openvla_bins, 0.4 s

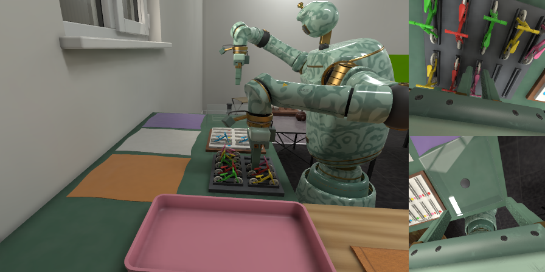R 161 -263 1136, 0 94 35, 18 -34 92, 110. L 143 82 681, -1 94 35, 9 -35 93, 19. Base. Camera 346, 1 -94 -35

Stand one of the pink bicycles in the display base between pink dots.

128 128 128 128 128 128 255 129 129 128 128 128 128 37 128 128 128
